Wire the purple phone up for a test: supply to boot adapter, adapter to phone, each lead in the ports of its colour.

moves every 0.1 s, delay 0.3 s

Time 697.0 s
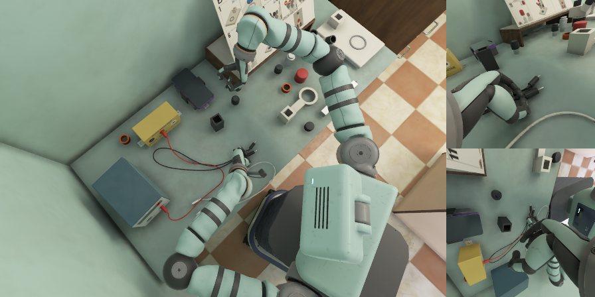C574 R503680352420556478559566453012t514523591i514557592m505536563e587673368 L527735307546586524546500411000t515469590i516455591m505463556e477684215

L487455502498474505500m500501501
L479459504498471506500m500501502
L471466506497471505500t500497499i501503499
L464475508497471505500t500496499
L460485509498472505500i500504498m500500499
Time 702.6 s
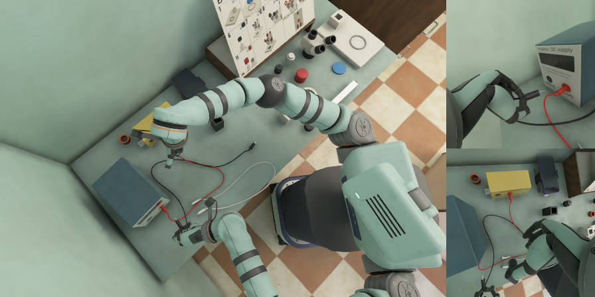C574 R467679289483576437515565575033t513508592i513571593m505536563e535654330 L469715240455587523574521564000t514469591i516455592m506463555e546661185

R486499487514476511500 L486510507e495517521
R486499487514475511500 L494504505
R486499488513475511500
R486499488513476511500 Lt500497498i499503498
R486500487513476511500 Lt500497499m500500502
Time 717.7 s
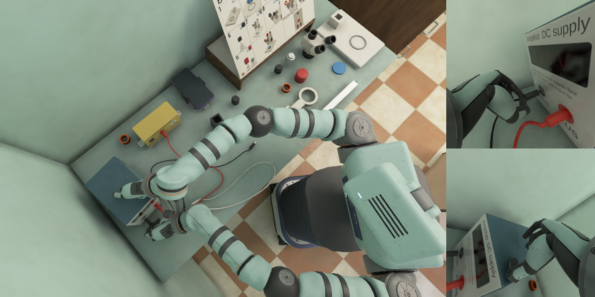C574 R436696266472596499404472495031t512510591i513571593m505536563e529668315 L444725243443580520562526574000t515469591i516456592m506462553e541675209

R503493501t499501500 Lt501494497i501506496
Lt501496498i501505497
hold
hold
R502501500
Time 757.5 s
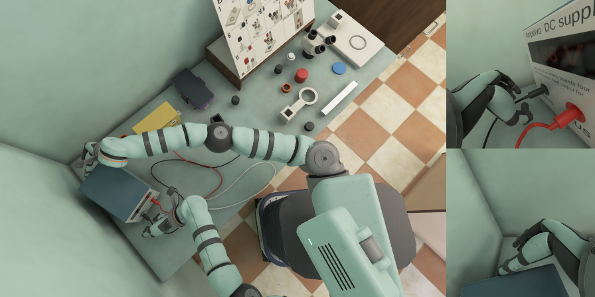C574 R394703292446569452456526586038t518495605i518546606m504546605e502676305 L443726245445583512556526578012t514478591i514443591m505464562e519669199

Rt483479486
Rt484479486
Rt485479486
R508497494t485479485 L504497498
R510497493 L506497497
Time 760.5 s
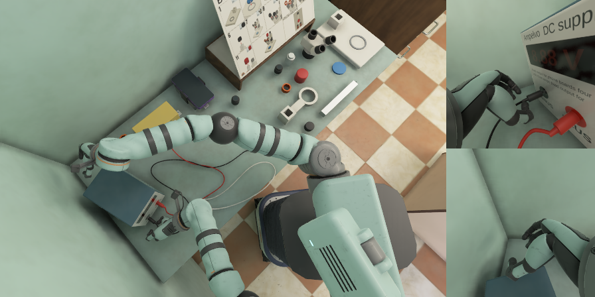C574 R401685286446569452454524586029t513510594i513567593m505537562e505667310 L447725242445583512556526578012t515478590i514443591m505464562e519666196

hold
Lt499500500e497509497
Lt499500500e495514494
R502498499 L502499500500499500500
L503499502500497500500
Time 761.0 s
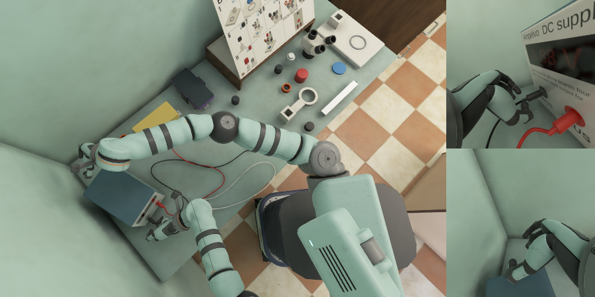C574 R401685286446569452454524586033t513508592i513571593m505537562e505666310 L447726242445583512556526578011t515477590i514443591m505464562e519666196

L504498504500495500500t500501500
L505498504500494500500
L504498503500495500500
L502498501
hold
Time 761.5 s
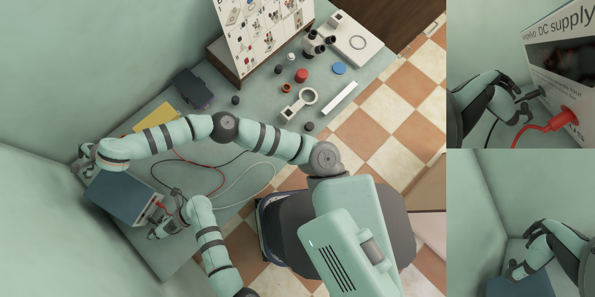C574 R401685286446569452454524586033t513508592i513571593m505537562e505666310 L447726244445583509552526581011t514478590i514443591m505464562e518669198

hold
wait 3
L501499499
L500499499
hold
hold
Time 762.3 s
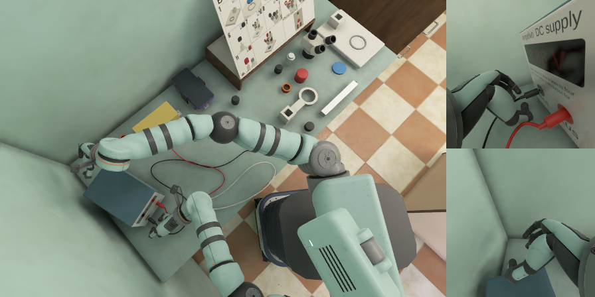C574 R401685286446569452454524586033t513508592i513571593m505537562e505666310 L448726244445583507549526583012t514478590i514443591m505464562e519670200

hold
Lt501495500i501505500
hold
Li500505500
Li500505500
Lt500499500
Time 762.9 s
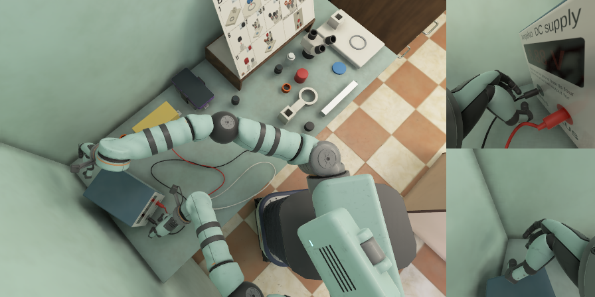C574 R401685286446569452454524586033t513508592i513571593m505537562e505666310 L448726244445583507549526583009t514476590i515446591m505464562e519670201

Lt500498500i501505500
Lt500498500i501505500
Lt500497500i501505500
Lt499496500i500505499
Lt500501500i499500500
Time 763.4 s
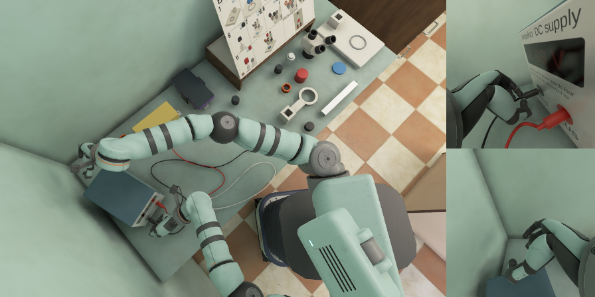C574 R401685286446569452454524586033t513508592i513571593m505537562e505666310 L448726244445583507549526583001t515472590i516453592m505464562e519670201

Lt500498499i500503499m500500499
Lt501496498i501504498m500500497
hold
Lm500500497
Lt500497499m500500497
Lt500498499
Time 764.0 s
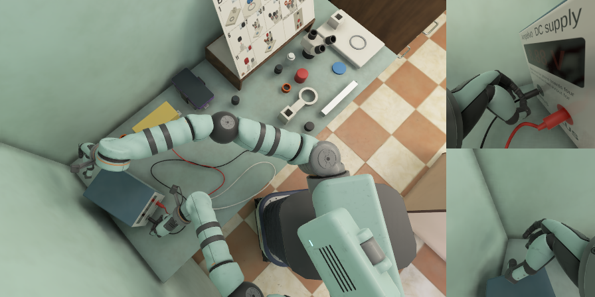C574 R401685286446569452454524586033t513508592i513571593m505537562e505666310 L448726244445583507549526583000t515471590i516456592m505463561e519670201

hold
L501499500t500497499m500500499
L500499501t501496499i501504498m500500498
L500498502
L499498503t501495498i501505497m500499498
L498499503t501495498i501506497m500499498
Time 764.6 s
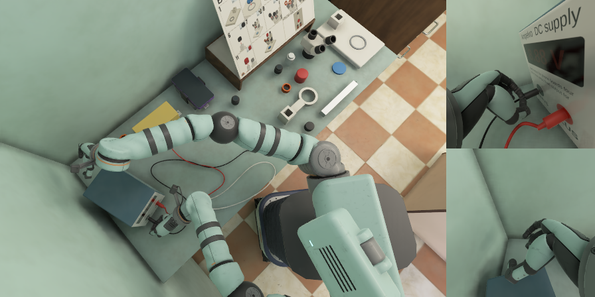C574 R401685286446569452454524586033t513508592i513571593m505537562e505666310 L448726245445583507549526583000t514470590i516456592m505463557e519670201

L497499503t501494497i501507496e499512500
L496499504t501493497i500507496
L496498505i499507496m500500499
L498497505t502492496
Li500506498
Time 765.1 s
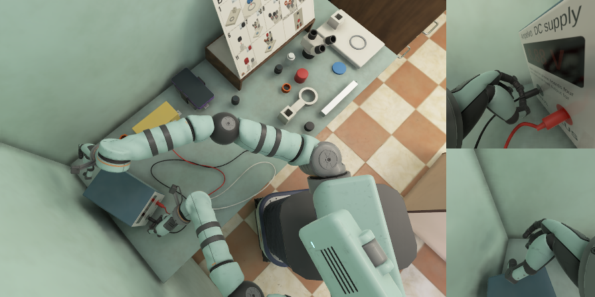C574 R401685285446569452454524586033t513508592i513571593m505537562e505666310 L447726245445583507549525583000t514469590i520458590m505462554e519672201

Lt504493497i502507496
hold
Lt504492496i502507495
hold
R501499500t500503498i500497499 Lt504492497
R498501498t500505498i500495499 L501497500t503497498i500501498m500500502
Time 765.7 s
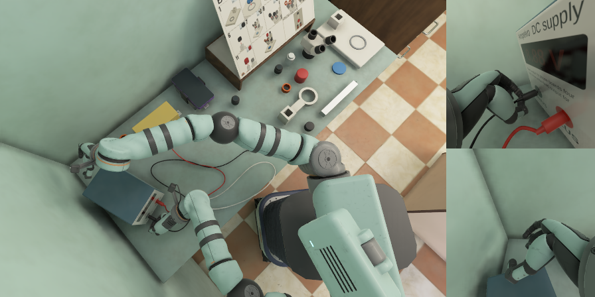C574 R401685286446569452454524586033t513508592i513571593m505537562e505666310 L446726246445583507549526583000t512467589i516459591m505462553e519673202

R496503497500499501500 L502497499t503505500i499492500m500501506
R495505496500498501500t500505500i500495500 L502497499t502510502i498486501m500500506
R494505496500498501500t501505500i501495500 L503496499t502510502i498486501m500500504
R494504495500499502500i501495500 L505497498t503509501i499492501m500500502
R495504495499499502500i501495500 L505498496m500501504
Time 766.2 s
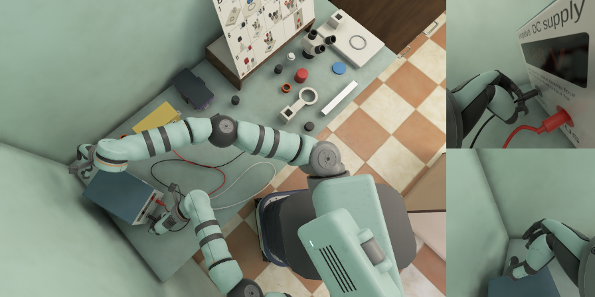C574 R399687285446569451453524585026t513512590i513566592m505537562e505667308 L446727246445583507549526583000t512469589i516455590m505463557e519673202

R496504495i500495500 L505498496t501501499
R497504496500499501500t500501500i500495500 L505498497t500498500m500500502
Rt500502500i501495500 Lt499498500
Rt500504500i501495500
Rt500504500i500495500
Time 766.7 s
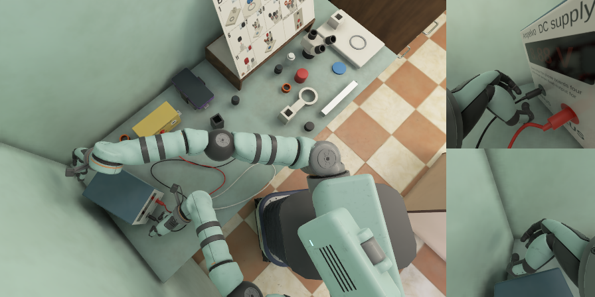C574 R394690283446567449451524584018t514517591i514558592m505537562e503670298 L448726245445583507549526583011t515478590i514444592m505464562e519672200

R505499500t500504500i500495500
R504503499t500504500i500495500
R504508499t501504500i501495500
R505511499t501504500i501495500
R505512500t501504500i501495500
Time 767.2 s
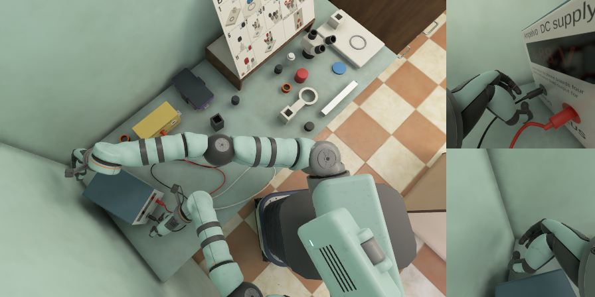C574 R393691283446567449450524583009t514522591i515551592m505537562e502671295 L448726245445583507549526583010t514477591i515444592m505464562e519671200

R505513500t500504500i500495500
R505513499i500497499
R504512500t499504499i500498499
R504510499t500505500
R504508499t500505500
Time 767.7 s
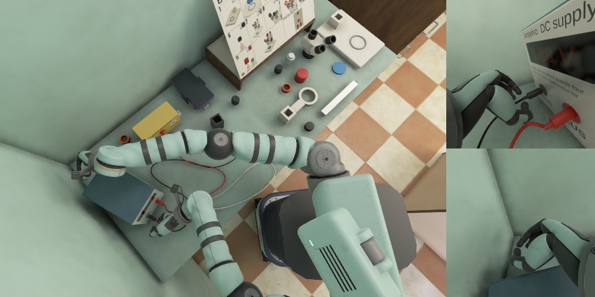C574 R393698283446567449450524584000t515528591i516544592m505537562e502674300 L448726245445583507549526583010t514477591i515444592m505464562e519671200

R504505499t500505500
Rt500505500
Rt501502498i501497498m500500499
Rm500500497
R503498500
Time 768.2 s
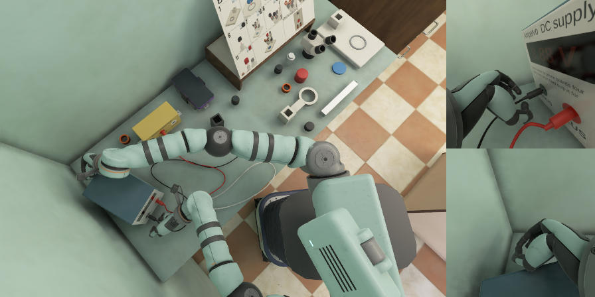C574 R393704283446567449450524583000t514533591i516543592m505537562e502677303 L448726245445583507549526583010t514477591i515444592m505464562e519671200

Rt500502499i500497499m500500497
Rm500500498
Rm500500498
hold
R504498498
Ri500498499
Rt500502499
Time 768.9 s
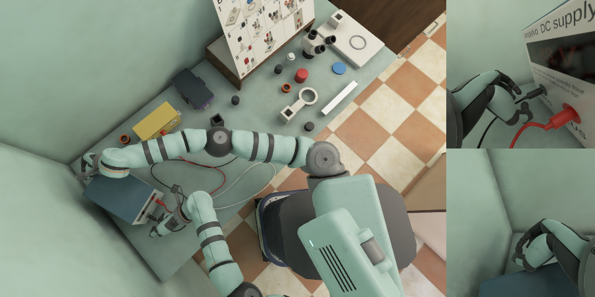C574 R393703283446567449450524583000t514533590i516542591m505537558e502677303 L448726245445583507549526583010t514477591i515444592m505464562e519671200

hold
Ri500499499
hold
Ri501499499
Le498508498
Le497512496
R504498499 L502498501501499500500
R505497498 L502497503501498501500
R506498499 L502497504500498501500
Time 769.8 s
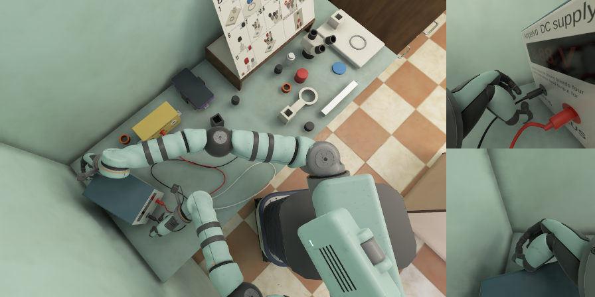C574 R393703282446567449450524583000t514533590i517542591m505537558e502677303 L448726245445583507549526583010t514477591i515444592m505464562e519672200

L502497502
R506498498t500501499
R506498497
R503498499t499500499
hold
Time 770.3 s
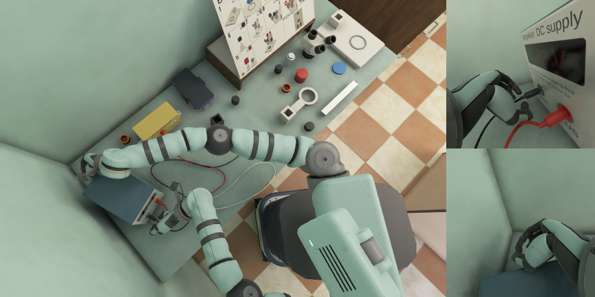C574 R394703282446567449450524583000t515534590i517543591m505537558e502677304 L448726247444583506547526584010t514477591i515444592m505464562e519674201

hold
hold
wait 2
R502498499
hold
hold
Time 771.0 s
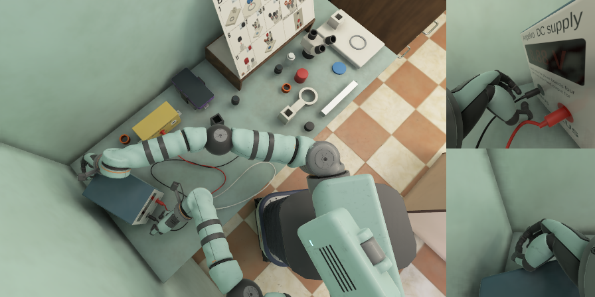C574 R394703282446567449450524583000t516533590i517543591m505537558e502677304 L448726247444583506547526584010t514477591i515444592m505464562e519674201

R503498500
hold
hold
L501498499t500498500i500503500
Lt500496500i500505500
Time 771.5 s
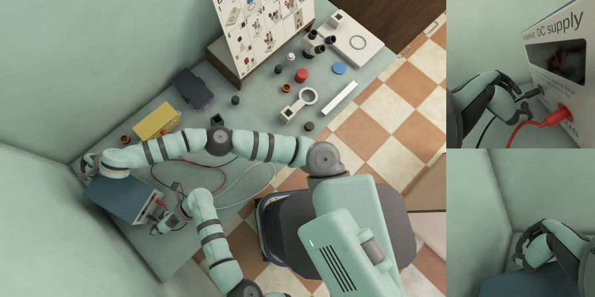C574 R394703283446567449450524583000t515533590i517543591m505537558e502677303 L449726247444583506547526584010t514477591i515444592m505464562e519674201

L501498499
Li501505500
L501498499t501498500i501505500
Lt500498500i500505500
Lt500498500i500505500
Lt500497500i501505500
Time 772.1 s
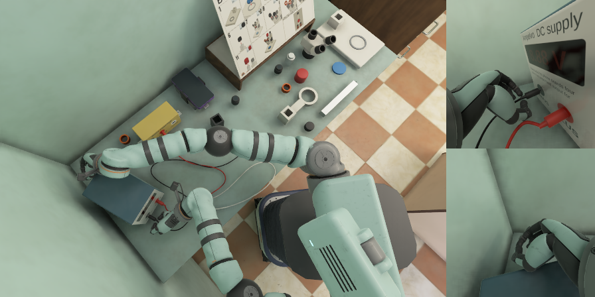C574 R394703283446567449450524583000t515533590i517543591m505537558e502677303 L448726247444583506547526584003t514473591i515450592m506464562e519674201

Lt500496500
Lt500498500i500501500
Ri500498499 Lt500497498i500503498m500500499
Rt500502500 Lt501496497i501505497m500500497
hold
Rt500502499 Lm500500497
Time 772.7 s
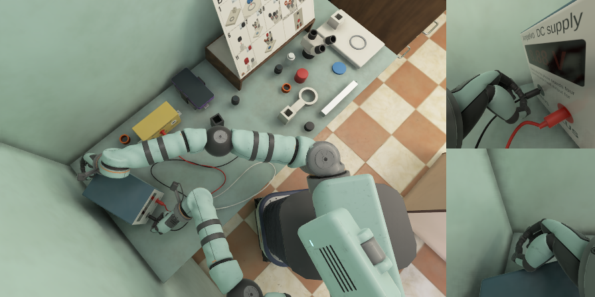C574 R394703283446567449450524583000t515533590i517543591m505537558e502677303 L448726247444583506547526584000t515470591i516456593m506464562e519674201

Lm500500497
hold
Lt500494497i500506496m500500497
L501497500t501491496i501509495
Lm500500497
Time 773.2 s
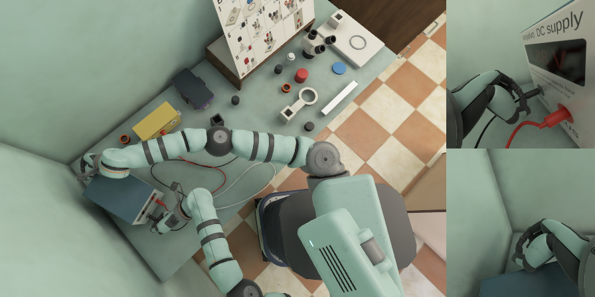C574 R394703283446567449450524583000t515533590i517542591m505537558e502677303 L448726246444583506547526584000t515470590i517456592m506463558e519674201

L501498500
Lm500499498
hold
Lm500499499
R504499499
R505499498
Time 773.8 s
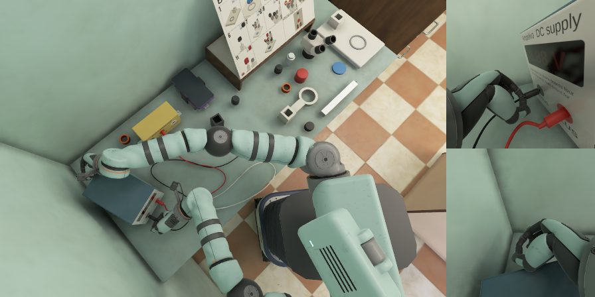C574 R394703282446567449450524583000t515533590i517542591m505537558e502677303 L448726247444583506547526584000t515469590i516457592m506463553e519674202

R507498497 L500498500
R507498497 L499497501
R507498496 L498497502
R507498496t498499500 L496496503
R507498496i500497498 L495496503e501512506
R506498495t497498499i500497498 L493496504e501515506
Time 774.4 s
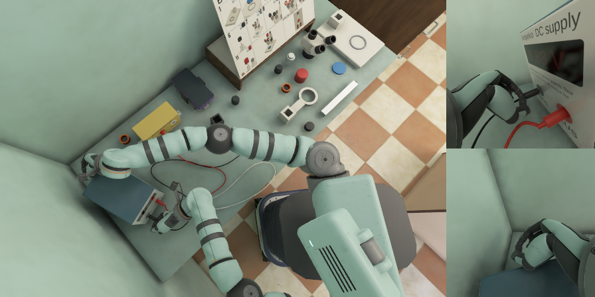C574 R394703282446567449451524584000t517535590i517543592m505537558e502677305 L448726247444583506547526584000t515469590i516457592m506462553e519674202

L493496504e501513507
Ri500497499
hold
hold
Rt495496500
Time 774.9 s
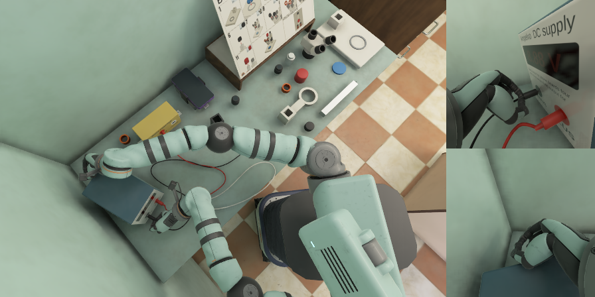C574 R395703282447567449451524584000t519537589i516545591m505537558e503676306 L447726247444583506547525585000t512468589i516456592m506462553e519677203

hold
R502499494 L502496500
R499499495 L504496498
R498499496 L503496497
R499500497 L502496497
